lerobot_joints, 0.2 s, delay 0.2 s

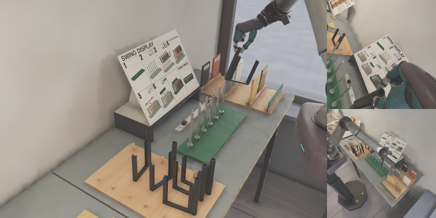R joints 64 46 -22 75 66 88 -125, 332 -461 326, 26 10 -96, 88 38 28, 4, tips 15 33 123, 17 58 125, 6 45 63, -10 43 56, -22 41 51. Torso joints 829. Base. Camera 393 773 773, 17 -83 -53, -98 -21 1
{"j1.pos": 63.8, "j2.pos": 46.2, "j3.pos": -22.0, "j4.pos": 74.9, "j5.pos": 66.4, "j6.pos": 88.1, "j7.pos": -124.8, "grip.pos": 4, "thumb_x.pos": 15.4, "thumb_y.pos": 32.5, "thumb_z.pos": 123.4, "index_x.pos": 16.8, "index_y.pos": 58.4, "index_z.pos": 124.7, "middle_x.pos": 6.3, "middle_y.pos": 44.8, "middle_z.pos": 62.5, "ring_x.pos": -10.0, "ring_y.pos": 43.1, "ring_z.pos": 56.1, "little_x.pos": -21.9, "little_y.pos": 41.5, "little_z.pos": 50.6, "t1.pos": 829.3, "forward.pos": 0.0, "left.pos": 0.0, "turn_left.pos": 0.0}

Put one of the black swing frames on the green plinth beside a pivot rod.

{"j1.pos": 63.5, "j2.pos": 47.1, "j3.pos": -22.7, "j4.pos": 75.2, "j5.pos": 67.1, "j6.pos": 88.0, "j7.pos": -126.0, "grip.pos": 0, "thumb_x.pos": 15.7, "thumb_y.pos": 46.9, "thumb_z.pos": 118.5, "index_x.pos": 18.8, "index_y.pos": 43.8, "index_z.pos": 118.9, "middle_x.pos": 6.2, "middle_y.pos": 45.0, "middle_z.pos": 63.2, "ring_x.pos": -10.1, "ring_y.pos": 42.9, "ring_z.pos": 56.0, "little_x.pos": -21.6, "little_y.pos": 41.5, "little_z.pos": 50.5, "t1.pos": 829.3, "forward.pos": 0.1, "left.pos": 0.0, "turn_left.pos": 0.0}
